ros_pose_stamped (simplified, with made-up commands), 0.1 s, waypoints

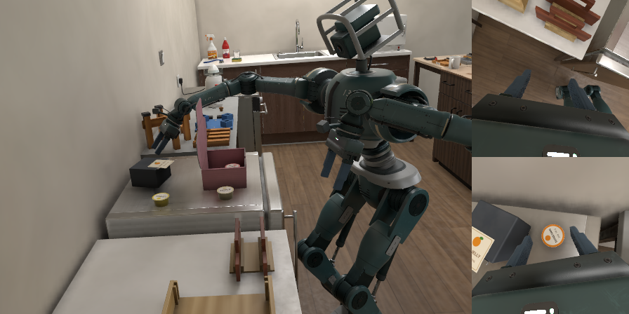R 684 -466 130, 65 -1 -76, -2 -100 -1, 75. L 372 328 222, 33 -7 -94, -21 -98 0, 75. Base. Camera 947 1156 671, -33 -88 -35, -92 38 -7
right_pose: {position: {x: 0.6842, y: -0.4658, z: 0.1304}, orientation: {x: -0.939, y: 0.013, z: -0.343, w: 0.001}}
right_gripper: {position: 0.0752}
left_pose: {position: {x: 0.3720, y: 0.3277, z: 0.2224}, orientation: {x: 0.980, y: -0.104, z: 0.171, w: 0.017}}
left_gripper: {position: 0.0749}
base: {forward: 0.0000, left: 0.0000, turn_left: 0.000}

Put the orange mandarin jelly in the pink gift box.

right_pose: {position: {x: 0.6935, y: -0.4696, z: 0.1004}, orientation: {x: -0.939, y: 0.013, z: -0.344, w: 0.002}}
right_gripper: {position: 0.0712}
left_pose: {position: {x: 0.3723, y: 0.3270, z: 0.2214}, orientation: {x: 0.980, y: -0.102, z: 0.170, w: 0.018}}
base: {forward: 0.0002, left: -0.0001, turn_left: 0.001}
